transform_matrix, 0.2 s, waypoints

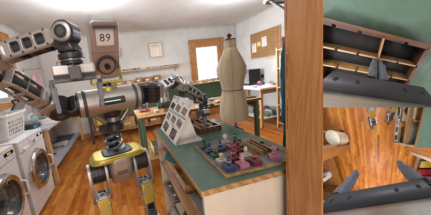R 378 -142 385, 0 0 -100, 0 100 0, 110. L -151 703 35, 0 0 -100, 98 -21 0, 3. Base. Camera 991 -157 447, -90 41 -17, 43 90 -12
right matrix: -1.000 0.000 -0.001 0.378 0.000 1.000 0.001 -0.142 0.001 0.001 -1.000 0.385; gripper: 0.110
left matrix: 0.211 0.977 0.003 -0.151 0.977 -0.211 0.000 0.703 0.000 0.003 -1.000 0.035; gripper: 0.003
base: 0.000 0.000 0.000

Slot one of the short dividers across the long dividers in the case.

right matrix: -1.000 0.000 0.000 0.378 0.000 1.000 0.000 -0.141 0.000 0.000 -1.000 0.385
left gripper: 0.000
